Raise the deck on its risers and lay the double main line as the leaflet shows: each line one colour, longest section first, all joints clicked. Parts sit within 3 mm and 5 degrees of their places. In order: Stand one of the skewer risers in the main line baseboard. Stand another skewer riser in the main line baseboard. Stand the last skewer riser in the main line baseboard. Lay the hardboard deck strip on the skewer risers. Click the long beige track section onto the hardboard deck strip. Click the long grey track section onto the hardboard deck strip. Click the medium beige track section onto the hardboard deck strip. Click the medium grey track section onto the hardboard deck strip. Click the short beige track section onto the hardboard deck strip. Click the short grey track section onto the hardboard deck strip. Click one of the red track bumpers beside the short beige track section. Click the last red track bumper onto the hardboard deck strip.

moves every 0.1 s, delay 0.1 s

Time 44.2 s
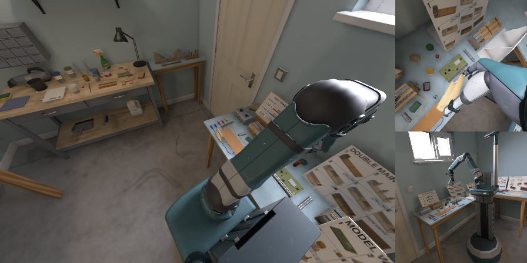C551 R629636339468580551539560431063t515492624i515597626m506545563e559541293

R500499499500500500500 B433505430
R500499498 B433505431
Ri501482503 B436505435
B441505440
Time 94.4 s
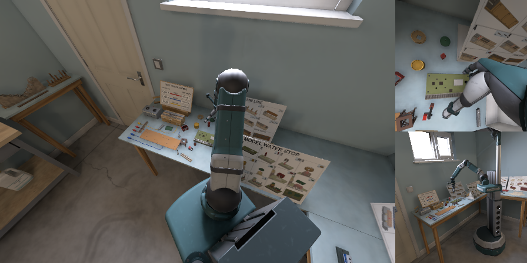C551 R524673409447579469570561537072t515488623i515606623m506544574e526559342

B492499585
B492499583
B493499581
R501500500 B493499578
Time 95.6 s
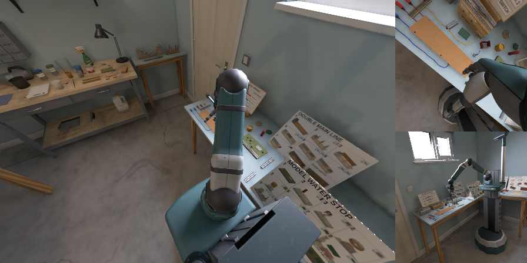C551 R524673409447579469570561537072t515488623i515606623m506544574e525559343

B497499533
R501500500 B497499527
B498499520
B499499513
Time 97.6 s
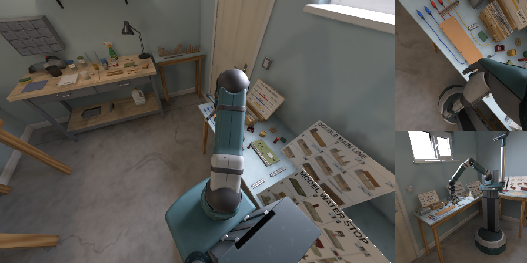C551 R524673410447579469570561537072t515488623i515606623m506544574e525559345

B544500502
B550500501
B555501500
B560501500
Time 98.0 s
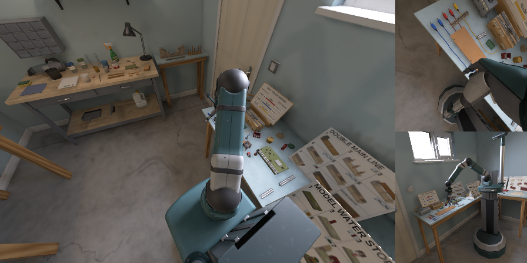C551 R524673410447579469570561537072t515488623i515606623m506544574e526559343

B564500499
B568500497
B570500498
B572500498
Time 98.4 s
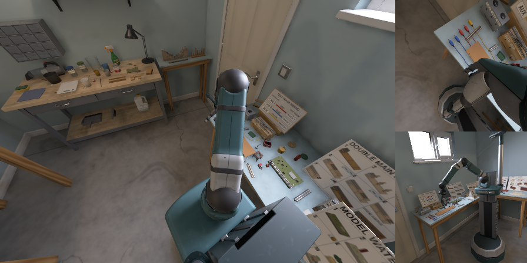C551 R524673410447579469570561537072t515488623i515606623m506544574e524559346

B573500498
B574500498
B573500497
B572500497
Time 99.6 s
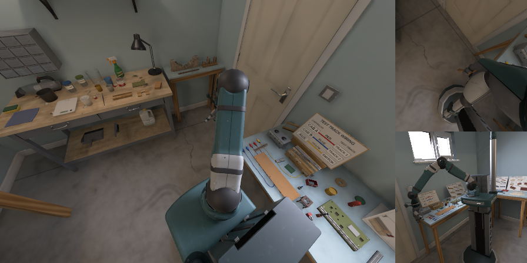C551 R524673409447579469570561537072t515488623i515606623m506544574e526559342

B531500499
B524500499
B516500499
B509500500
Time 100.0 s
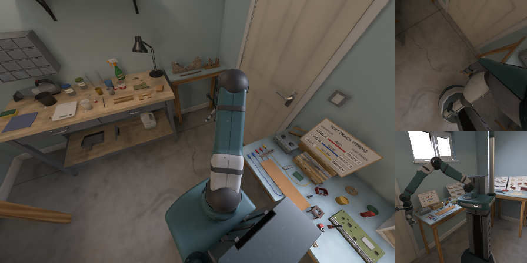C551 R524674409447579469570561537072t515488623i515606623m506544574e526559342

B503500498
B501500492
B502500483
B505500473
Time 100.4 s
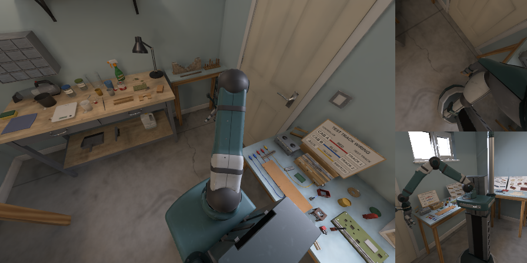C551 R524673410447579469570561537072t515488623i515606623m506544574e526559343

R501500501 B507500464
B508500456
R501500500 B509500449
B510500442
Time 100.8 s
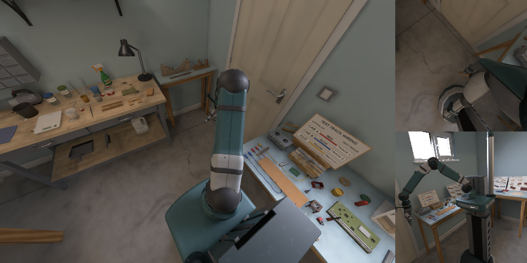C551 R524673409447579469570561537072t515488623i515606623m506544574e526559343

B511500436
B512499430
R501500500 B513499425
B514499422
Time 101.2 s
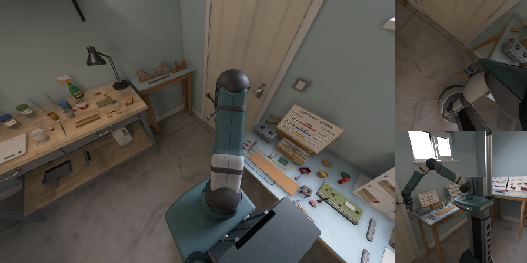C551 R525673409447579469570561537072t515488623i515606623m506544574e526559343

B515499420
B515499417
B515499416
B514499417
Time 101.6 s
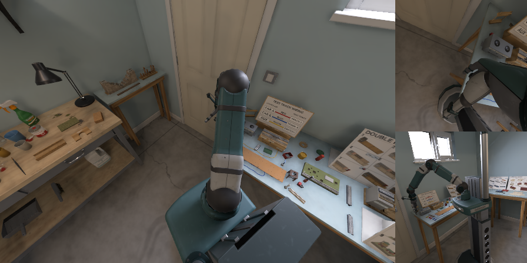C551 R525673409447579469570561537072t515488623i515606623m506544574e526559343

B514499419
B514499421
B514499424
B513499428
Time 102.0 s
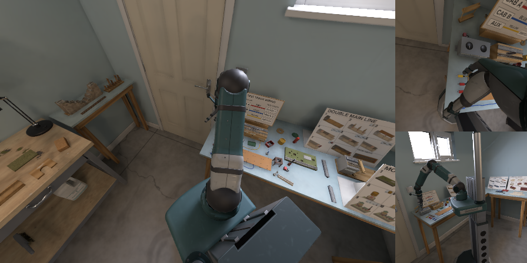C551 R525673410447579469570561537072t515488623i515606623m506544574e526559343

B512499434
B511499440
B509499447
B508499455
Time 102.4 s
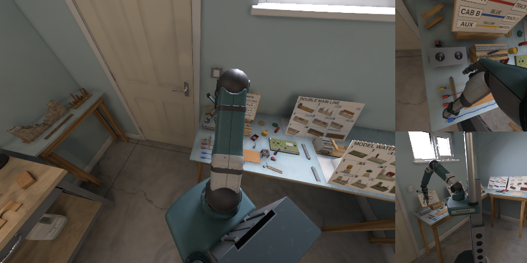C551 R525673409447579469570561537072t515488623i515606623m506544574e526559343

B506500463
R499500499 B505500472
B504500480
R499500500 B502500489
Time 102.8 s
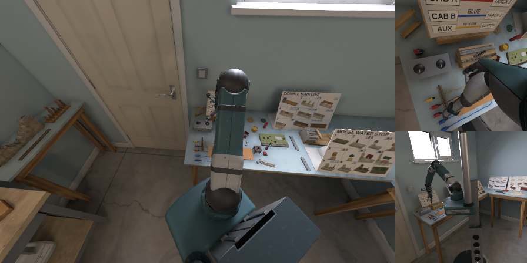C551 R525673409447579469570561537072t515488623i515606623m506544574e526559343

hold
R499499500
hold
hold
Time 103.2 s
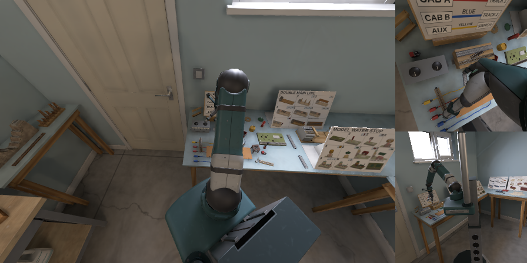C551 R524673410447579469570561537072t515488623i515606623m506544574e526559343

hold
hold
hold
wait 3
R500490500t500511501i499490502
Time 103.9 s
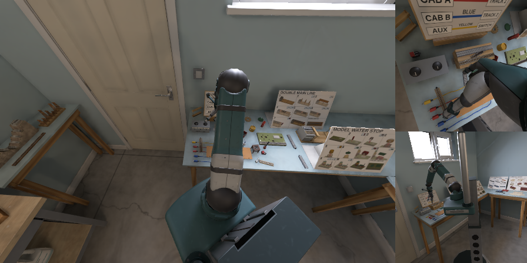C551 R524673410447579469570561537072t515488623i515606623m506544574e526559343

R500479501500499500500t501516500i500481497
R499467503501498500500t500515498i500483496
R498460506502496500500t500512493i500486487
R496455511504492500500t501512485i501488485
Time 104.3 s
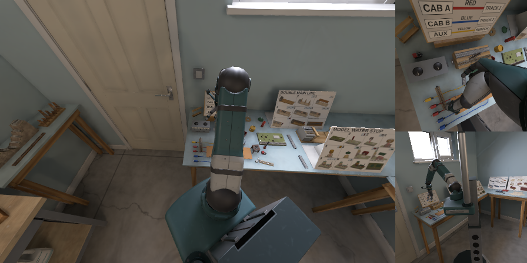C551 R524665410447579469569561538048t515502623i515588622m506544574e525556340

R494453516505488499500t501510486i501489489
R492458520506485499500t501511489i501491495
R491465523506483499500t500505495i501497499
R491473523507483498500i501497500
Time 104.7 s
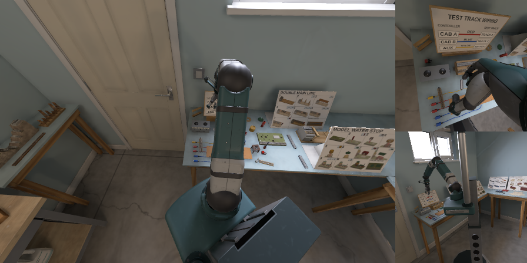C551 R522645418455583466561556556025t517518607i516573608m506544574e523551335

R490479523507483498500i500499500
R490483522507483498500t500504500i500496499m500500498
R490486522507483497500t500501500i500499499m500499500
R489489523508484497500t500504500i501495499m500500499
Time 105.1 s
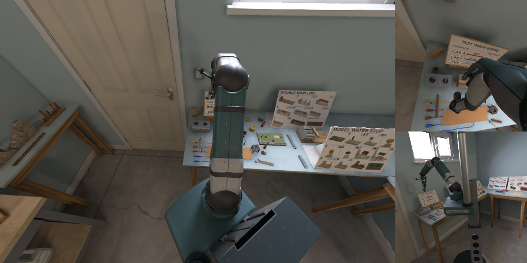C551 R518636427466587464546548575021t516521606i517570607m506544573e521553337

R488491522508484497500i500501501m500500501
R488493521507484496500i500498500m500501500
R488494522507483496500i499503501m500500501
R488496522508484496500
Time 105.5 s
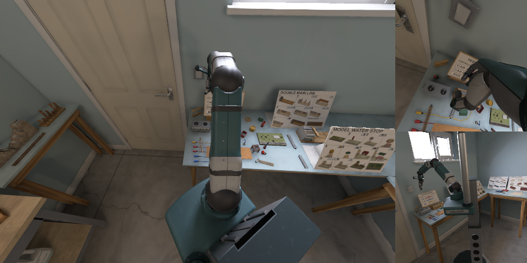C551 R514632437479592467528537588017t516523606i517569607m506544574e519556341

R488497521508484496500
R488499521508484495500t500499500
R487500521508484495500
R486502521508484495500
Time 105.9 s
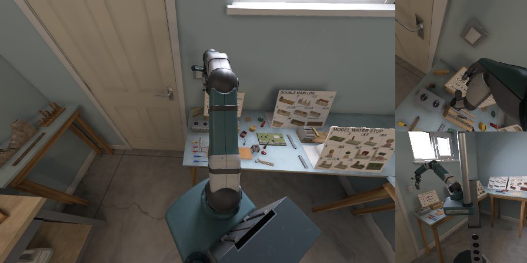C551 R510631445492596474510527596018t516523606i517571608m506543574e518559344

R486503520508484494500
R487505520508485494500
R486506520508485494500
R486509520508485493500
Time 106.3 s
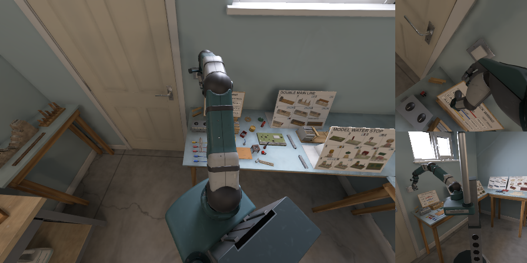C551 R505633455505599484489516598019t516523606i517571608m506543574e515564347

R486511520508485493500
R485514520509485493500
R484518520509485493500
R485525520509486492500
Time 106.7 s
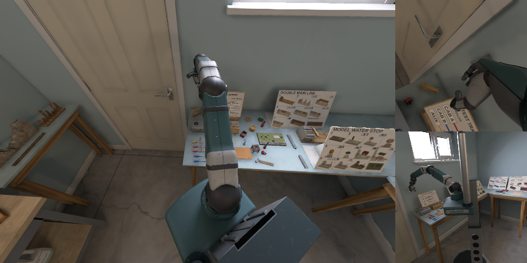C551 R499639465519598500466506594019t516523606i517571608m506543574e511573352

R485530519508486492500
R487535516507489493500
R490536512506492495500
R494533507504495497500
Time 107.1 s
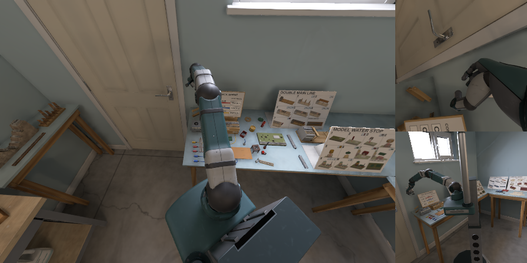C551 R494650472527595513450502587019t516523606i517571608m506543574e509580356

R497528503502497498500
R498521501
R499515501501500500500
R499508500
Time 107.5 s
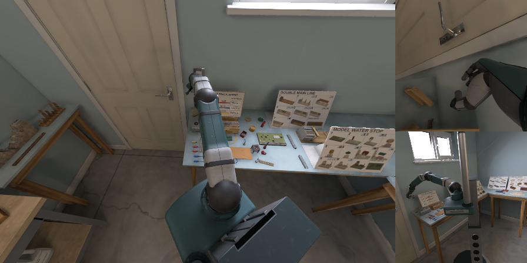C551 R493662475529594518446500584019t516523606i517571608m506543574e508587359

R500503500
hold
hold
R504506497500500499500
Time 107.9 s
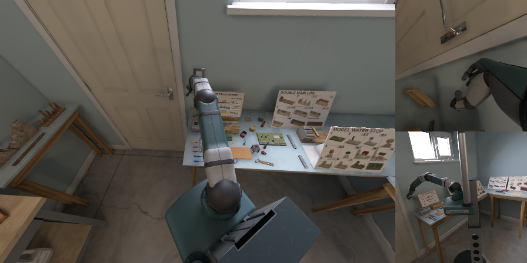C551 R493664475529594519446500584019t516523606i517571608m506543574e508587359

R509513494501499499500
R511519493501499498500
R511522493
R510524495501500499500
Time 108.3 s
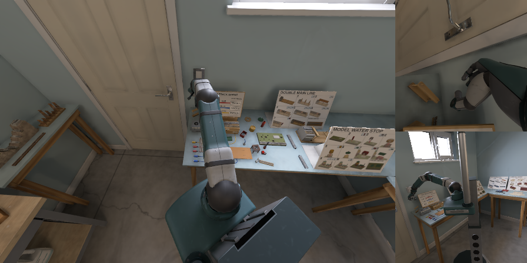C551 R496670473531593520445500584019t516523606i517571608m506543574e509586359

R508525496
R505525497
R503525498
R502526498
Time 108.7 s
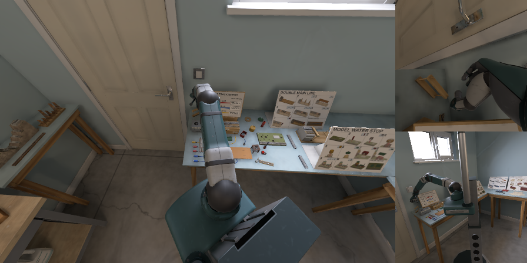C551 R499680471532593521445500584019t516523606i517571608m506543574e510589360

R501526499
R501526500
R501525500
R500522500
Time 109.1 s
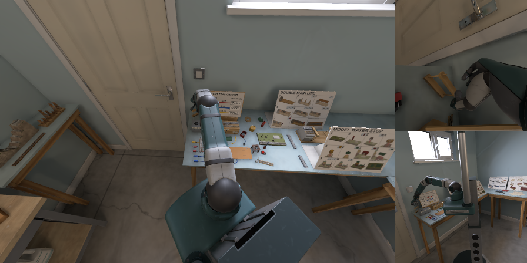C551 R500693471532592521445500584019t516523606i517571608m506543574e510598362

R500518500
R500512499
R500506500
R500502500
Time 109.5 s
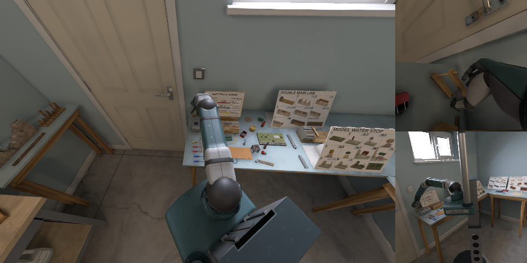C551 R500699471532592521445500584019t516523606i517571608m506543574e510602363

hold
hold
Rt501505500i501495500
hold
Ri501495500
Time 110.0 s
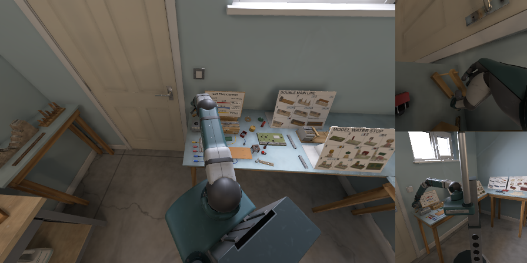C551 R500699471532592521445500584016t517525606i517569608m506543574e510602363

Ri500495500
Rt500501500i500495500
Rt500502500i500495500
Rt501503500i501495500
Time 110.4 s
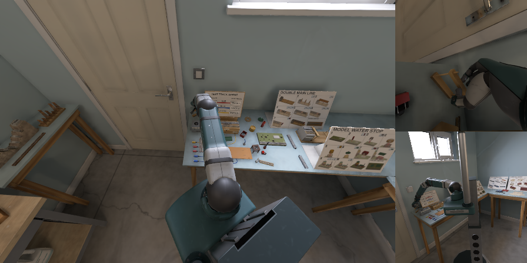C551 R500699471532592521445500584010t517528606i518563608m506543574e510602363

Rt501504500i501495500
Rt500504500i501495500
Rt500504500i501495500
Rt500500499i500498499
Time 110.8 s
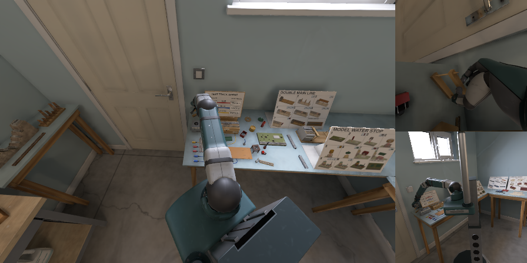C551 R500699471532592521445500584003t518532607i519558609m506543574e510602363

Rt500502498i500497497m500500498
Ri500496497m500500497
Rt501504498i501495497m500500497
Ri501495498m500500497
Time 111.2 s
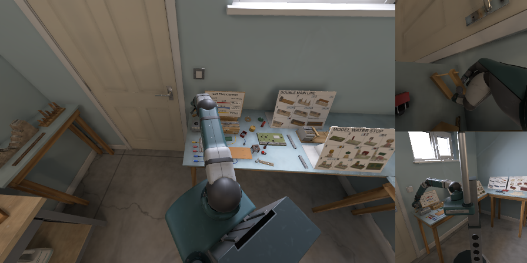C551 R500699471532592521445500584003t518533606i518558608m506544572e510602363

Rt500503499m500500497
Rm500500497
hold
R500498500m500500497
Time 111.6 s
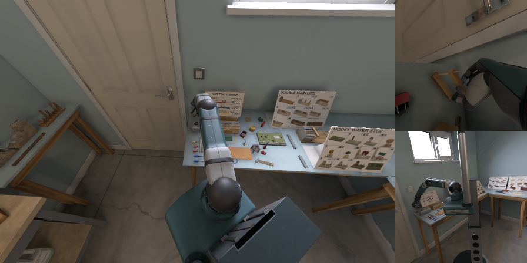C551 R500699471532592521445500584002t518533606i518558608m506544569e510602363

R500495500
R500491500
R500488500i501494497m500500497
R500484500
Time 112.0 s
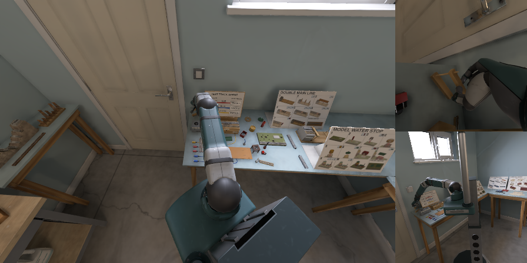C551 R500695471532592521445500584002t518533606i518558609m506544566e510600362

R500482500500500500500
R500482500m500501499
R500485499
R500491500
